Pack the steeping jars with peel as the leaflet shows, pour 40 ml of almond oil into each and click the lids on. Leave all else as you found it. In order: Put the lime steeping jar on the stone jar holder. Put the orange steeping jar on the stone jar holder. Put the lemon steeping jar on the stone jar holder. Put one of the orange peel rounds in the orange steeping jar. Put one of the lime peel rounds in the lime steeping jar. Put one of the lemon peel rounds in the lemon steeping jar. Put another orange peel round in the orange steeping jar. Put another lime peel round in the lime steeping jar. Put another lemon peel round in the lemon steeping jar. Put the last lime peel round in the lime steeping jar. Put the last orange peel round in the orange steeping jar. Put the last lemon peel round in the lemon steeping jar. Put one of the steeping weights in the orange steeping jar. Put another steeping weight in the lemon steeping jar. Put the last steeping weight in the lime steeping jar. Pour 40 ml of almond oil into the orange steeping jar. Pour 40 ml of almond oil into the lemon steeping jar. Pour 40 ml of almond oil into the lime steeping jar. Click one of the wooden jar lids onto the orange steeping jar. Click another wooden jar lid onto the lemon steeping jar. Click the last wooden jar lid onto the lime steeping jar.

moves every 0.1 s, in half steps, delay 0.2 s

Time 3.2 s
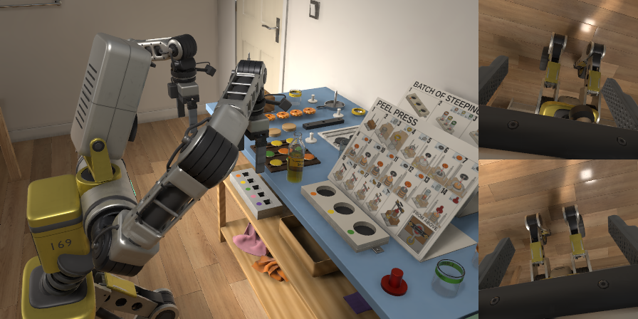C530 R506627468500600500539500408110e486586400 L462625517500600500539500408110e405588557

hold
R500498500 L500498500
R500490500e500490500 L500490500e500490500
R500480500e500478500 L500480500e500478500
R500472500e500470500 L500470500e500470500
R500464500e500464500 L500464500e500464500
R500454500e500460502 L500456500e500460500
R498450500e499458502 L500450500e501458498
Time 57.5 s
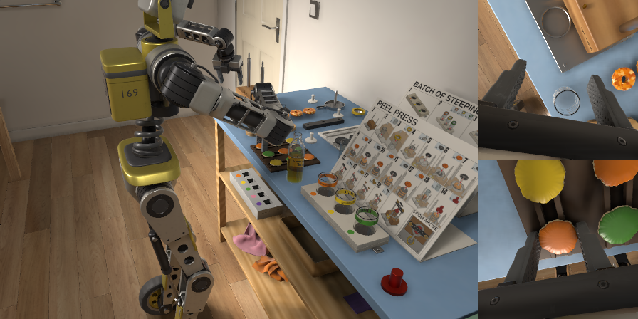C530 R521679583500600500534500406043e525624511 L492641656512591539595500470072e420585666

hold
hold
R500500500500500500497
R500500500500500500496
R500500500500500500508
hold
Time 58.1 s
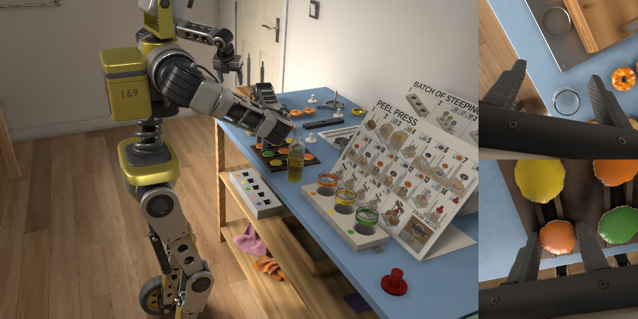C530 R521679583500600500534500406040e525624511 L492641656512591539595500470072e420585666

R500500500500500500508
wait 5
R500500500500500500508
hold
hold
R502484500
R507468496
R529454485e515484486
R551448471e520478474
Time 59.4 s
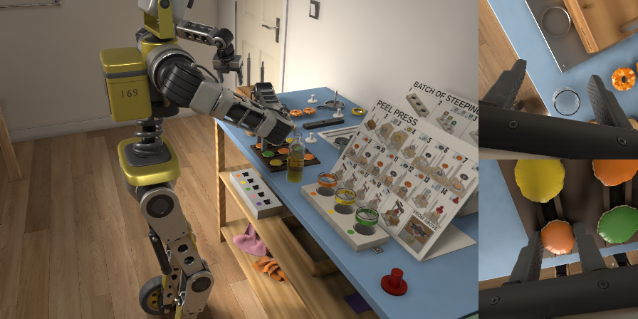C530 R521676583500600500534500406036e526622510 L492641656512591539595500470072e420585666

R561444462e525472467
R566442459500498500500
R568448450
R568456440498498500500
R563470429
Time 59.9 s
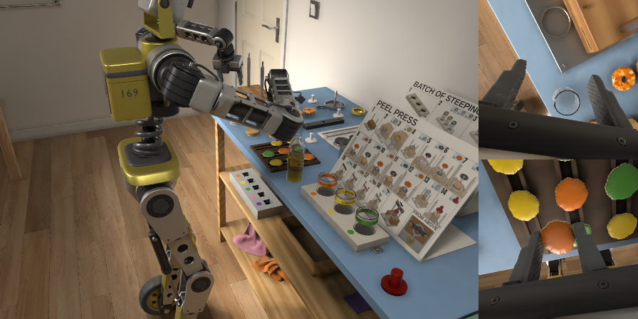C530 R536662573500600501534501406036e533615500 L491641656512591539595500470072e420585666

R557482422500498500500
R554492417
R551498415
R549502414500498500500e493498430
R546502410
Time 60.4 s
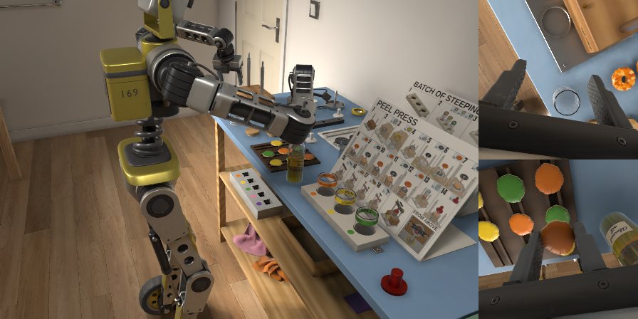C530 R551655555500600500536500407036e535611485 L492641656512591539595500470072e420585666

R539504408
R533506407498498500500
R524510404
R515510404
R508510407
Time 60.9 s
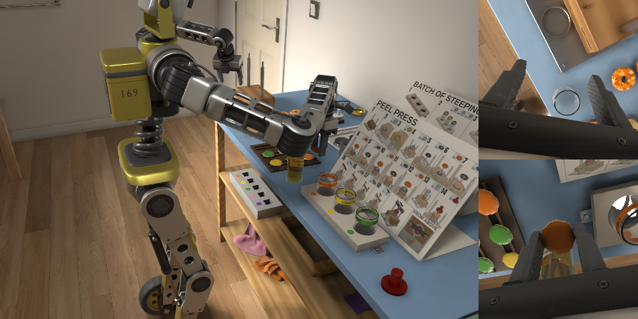C530 R564657527500600500538500407036e531608461 L492641656512591539595500470072e420584666

R504514415500498500500
R502516442
R501518469
R500512490
R500504498
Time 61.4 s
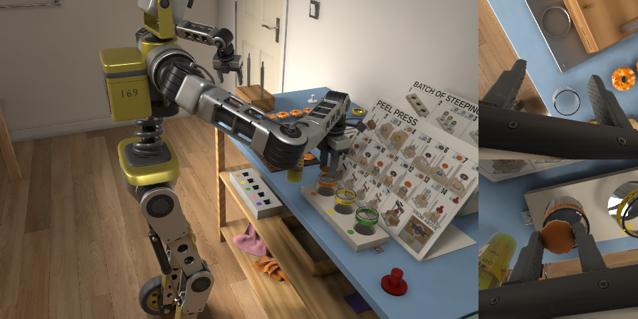C530 R565660507500600500538500408036e524606447 L491641656512591539595500470072e420584666

R500500500
hold
R500500500500500500516
R500502498
hold
hold
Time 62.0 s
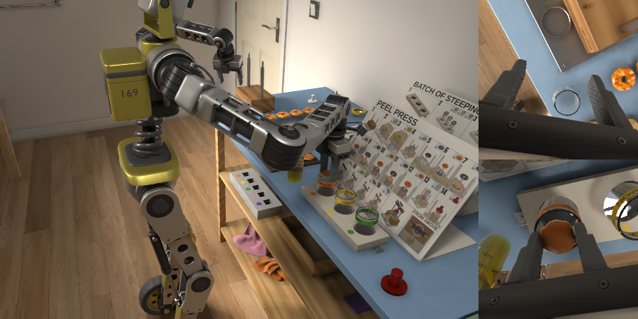C530 R565661505500600500538500408051e524606446 L492641656512591539595500470072e420584666

hold
hold
hold
hold
hold
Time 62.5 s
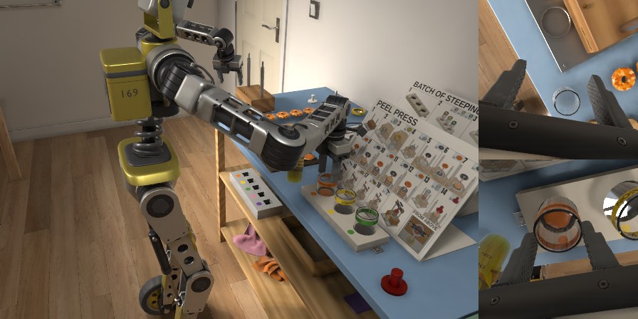C530 R565662505500600500539500408052e523606446 L492641656512591539595500470072e420584666

R501488506
R502478518500502500500
R501478547500504500500
R500482576500506500500
R496486592500508500500
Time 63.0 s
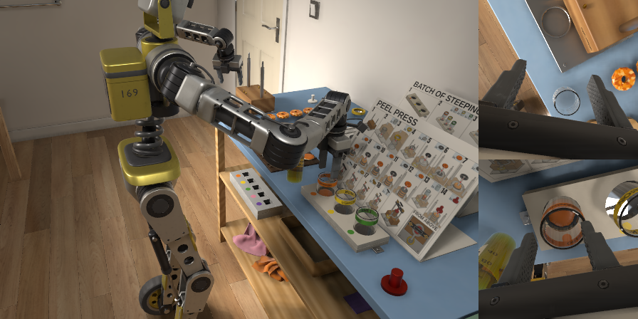C530 R566658510500600500537500407052e526606450 L491641656512591539595500470072e420584666

R487488598500508500500
R474492597500508500500
R463494593500508500500
R452498590500508500500
R447500585500508500500
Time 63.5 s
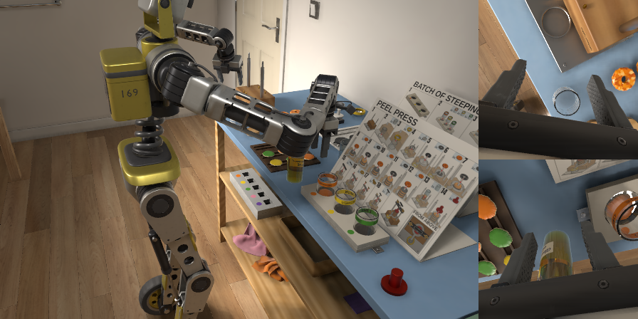C530 R560655536500600500530500405052e534609470 L492641656512591539595500470072e420584666

R442504582500508500500
R437512577502508500500e497524565
R428524569502508500500e491532556
R424532558500508500500e488530550
R425536547500506500500e483532541
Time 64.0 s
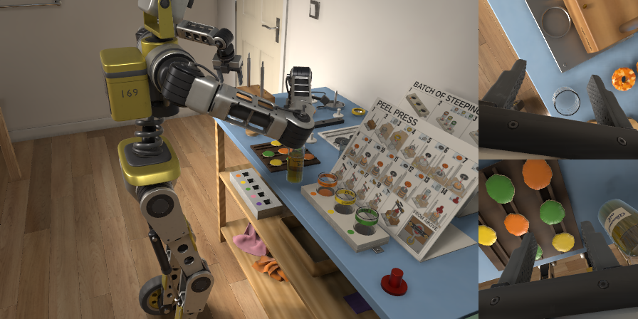C530 R543658558500600500522500402052e534614487 L492641656512591539595500470072e420585666

R429538538500506500500
R445532526500506500500
R463522515
R481512507
hold
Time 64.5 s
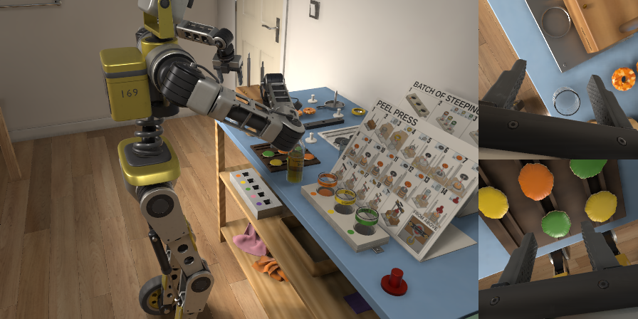C530 R527666567500600499517499401052e530621496 L491641656512591539595500470072e420584666

hold
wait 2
R502512500
R502524500
R504536499
R504540499
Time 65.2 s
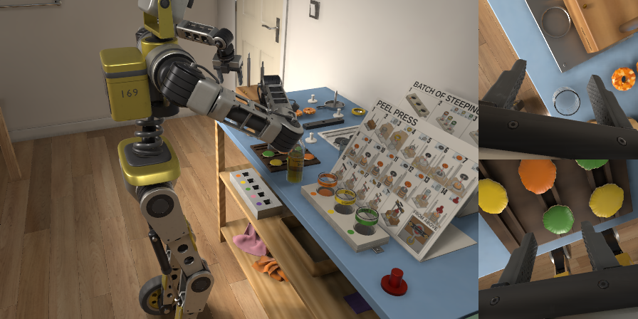C530 R526668568500600500517500401052e530622496 L491641656512591539595500470072e420584666

R502536500
R500526500502502500497
R500518500
R500510500500500500497
R500504500
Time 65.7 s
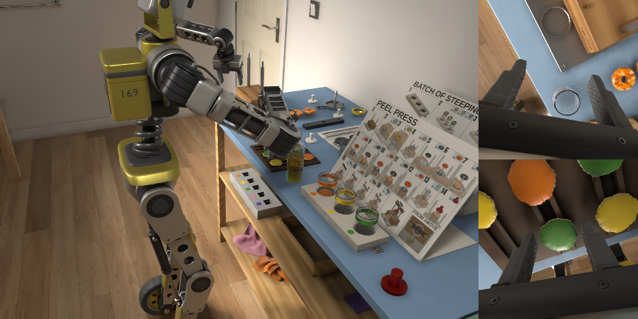C530 R526678567500600500516500401049e528625495 L492641656512591539595500470072e420584666

R500500500500500500497
hold
R500500500500500500497
hold
hold
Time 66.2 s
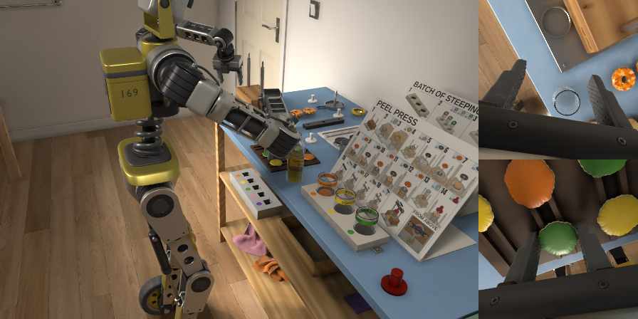C530 R526679567500600500516500401043e528625495 L492641656512591539595500470072e420585666

hold
R500500500500500500497
R500500500500500500496
R500500500500500500508
hold
R500500500500500500508
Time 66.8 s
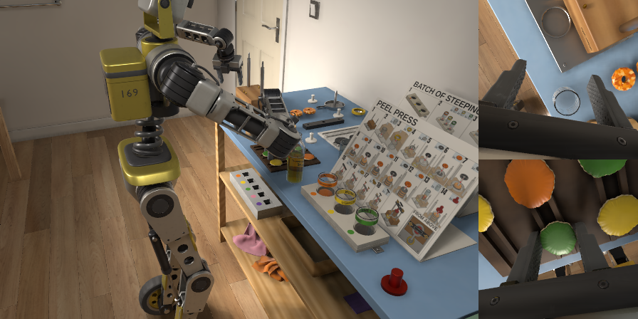C530 R526679568500600500516500401038e528625495 L492641656512591539595500470072e420585666

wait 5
R500500500500500500508
hold
hold
R499484496
R499466488
R496454460500504500500
R493450432500508500500
R494446415500510500500
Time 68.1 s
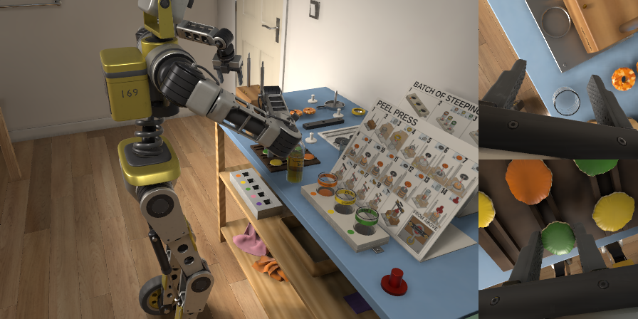C530 R526674565500600500516500401036e529623491 L492641656512591539595500470072e420585666

R494446409498512500500e510466415
R499450405499512502500e505460410
R507458402499512502500
R519468401498512500500
R531478400498510500500
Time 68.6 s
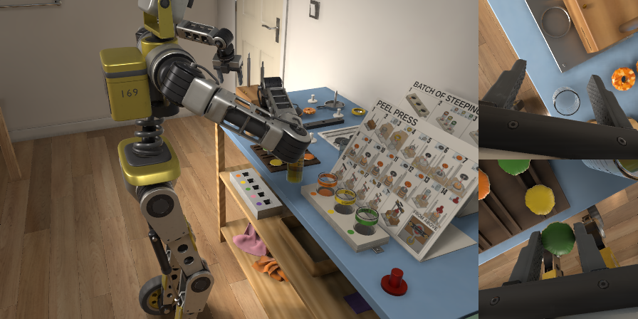C530 R525660541500600501506501400036e530615467 L492641656512591539595500470072e420584666

R540490402500510502500
R546496404500512500500
R550500403500512500500
R551500405500510500500
R551500405498510500500
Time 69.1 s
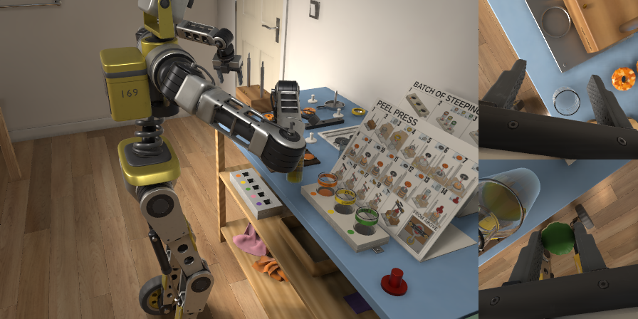C530 R534655516500600500496500400036e522607445 L492641656512591539595500470072e420584666

R551500405498512500500
R556502408500512498500
R563502412500510498500
R569504419500510500500
R576508426500510500500
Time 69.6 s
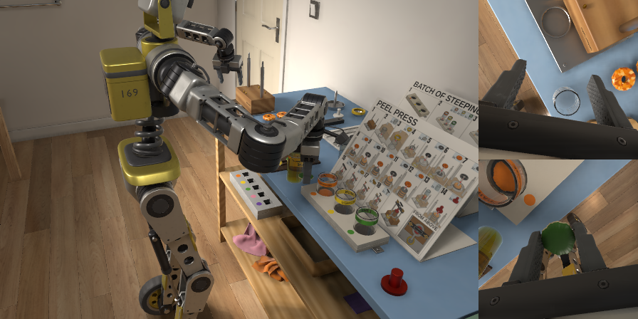C530 R549656490500600500485500401036e510597429 L491641656512591539595500470072e420584666

R582510432498512499500
R586510438498512499500
R584510440500510498500
R577510446500508498500
R555514464500506498500
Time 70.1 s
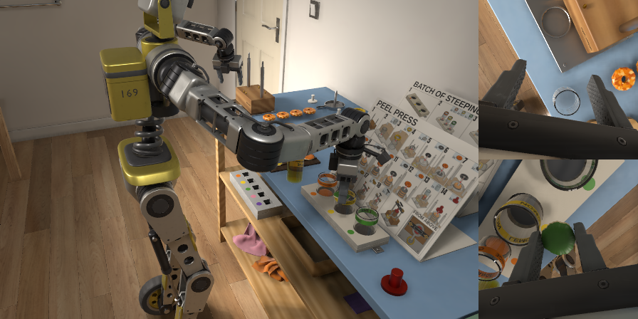C530 R573658468500600500474500403036e512598431 L492641656512591539595500470072e420584666

R531516482
R513510493498502499500
R504504499
R500500502500500500500
hold
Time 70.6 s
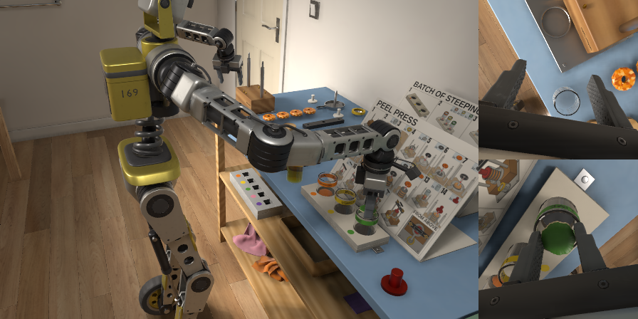C530 R583661461500600500470500405036e516600435 L492641656512591539595500470072e420584666

R500500500500500500516
R500502500
hold
R500502500
hold
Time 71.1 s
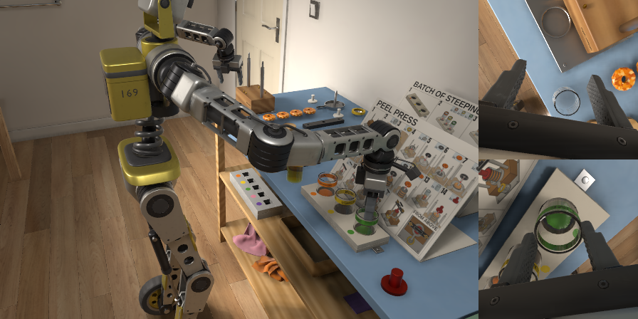C530 R583661461500600500470500405052e516600435 L492641656512591539595500470072e420584666

hold
hold
hold
hold
R499488506
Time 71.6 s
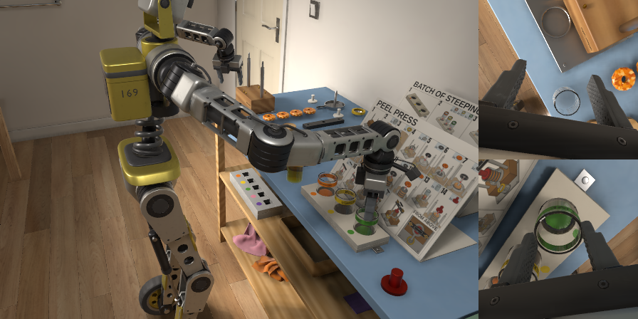C530 R583662461500600500470500405052e516601435 L492641656512591539595500470072e420584666

R500478518500498500500
R499480548500494500500
R499488579500488500500
R499490597500486500500
R499490603500488502500
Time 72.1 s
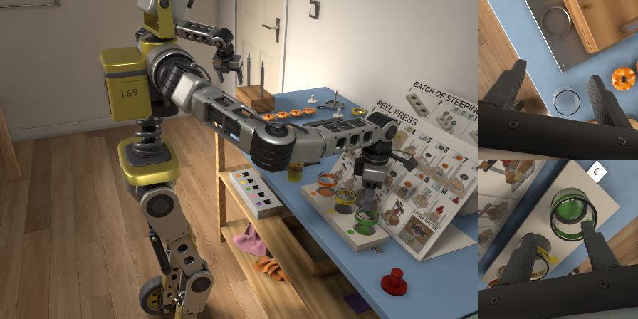C530 R583658471501600500475500403052e518601438 L491641656512591539595500470072e420584666

R496490602500488502500
R490492601500486500500
R484494603500486500500
R478496602500486500500
R471498600500486500500
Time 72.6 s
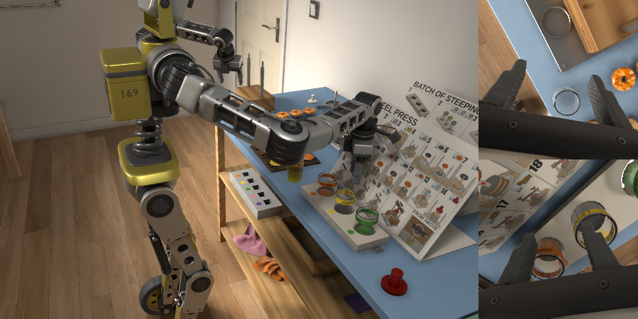C530 R581655496500600500486500401052e526604448 L492641656512591539595500470072e420584666

R466498597502486500500
R464500595502488500500
R464500597500488500500
R464500597500486500500
R464500595500486500500
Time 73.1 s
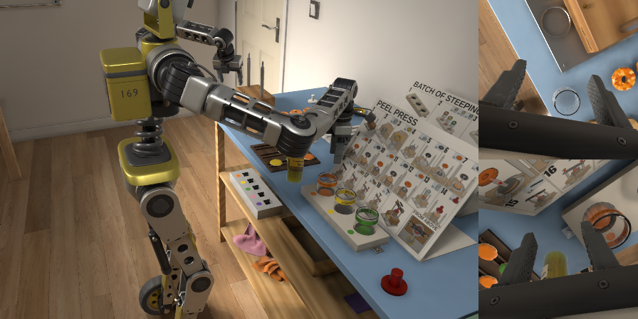C530 R571655527500600500500500400052e533607466 L492641656512591539595500470072e420584666

R464500595500486500500
R464500595500486500500
R460504596502488500500
R455510593502488500500
R450516589500486500500
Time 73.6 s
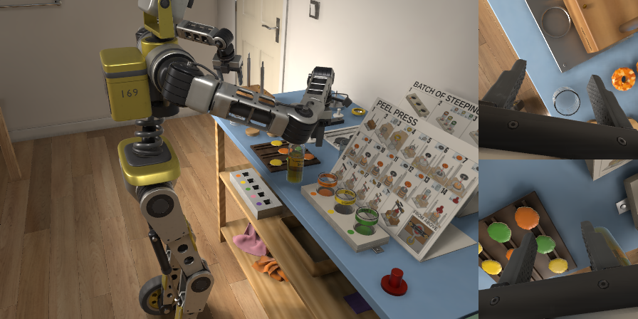C530 R561655554500600500513500401052e536609486 L492641656512591539595500470072e420584666

R444520584500486500500e487518571
R441526578502486501500
R438530575502486501500
R439530571500488500500
R444528565500488500500
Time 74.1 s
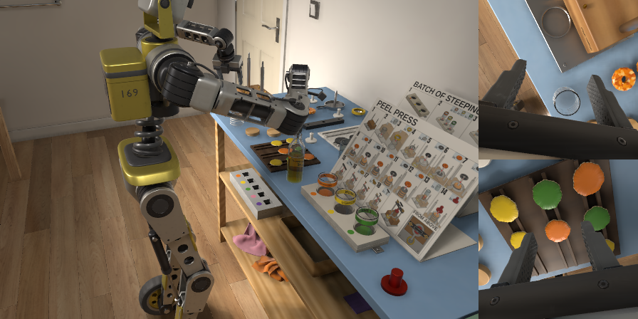C530 R547661575499600500525500403052e533612502 L491641656512591539595500470072e420585666

R457522550500490500500
R471516534
R486508518502498500500
hold
hold
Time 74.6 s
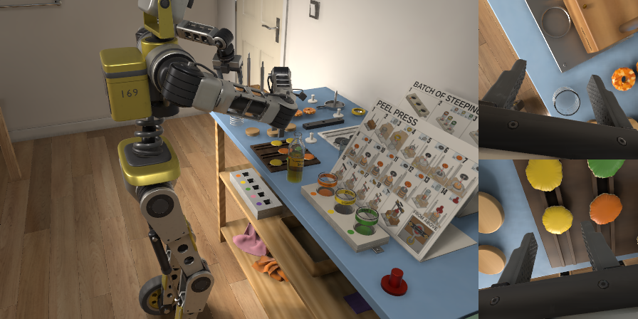C530 R535667589500600500533500406052e528614517 L492641656512591539595500470072e420585666

hold
hold
R500512498
R501526498
R503536497
R503542497
